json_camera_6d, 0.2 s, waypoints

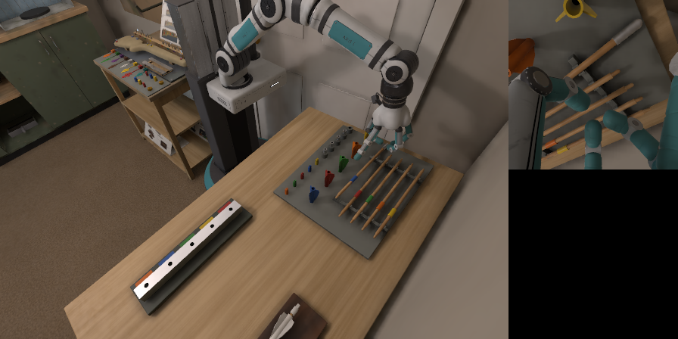R 422 -77 828, 19 74 65, 68 38 -63, 21, tips 0 -18 132, 111 -36 131, 10 15 133, -11 15 133, -111 -36 131. Base. Camera 718, -11 -64 -76
{"arm": {"position": [0.422, -0.077, 0.828], "rotation": [0.711, -0.559, 0.426, 0.677, 0.380, -0.631], "gripper": 0.021, "thumb": [0.000, -0.018, 0.132], "index": [0.111, -0.036, 0.131], "middle": [0.010, 0.015, 0.133], "ring": [-0.011, 0.015, 0.133], "little": [-0.111, -0.036, 0.131]}, "base": [0.000, 0.000, 0.000]}

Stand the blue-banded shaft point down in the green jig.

{"arm": {"position": [0.379, -0.049, 0.813], "rotation": [0.709, -0.526, 0.469, 0.686, 0.360, -0.632], "gripper": 0.021, "thumb": [0.000, -0.019, 0.132], "index": [0.112, -0.036, 0.129], "middle": [0.011, 0.015, 0.133], "ring": [-0.011, 0.016, 0.133], "little": [-0.112, -0.036, 0.130]}, "base": [0.000, 0.000, 0.000]}
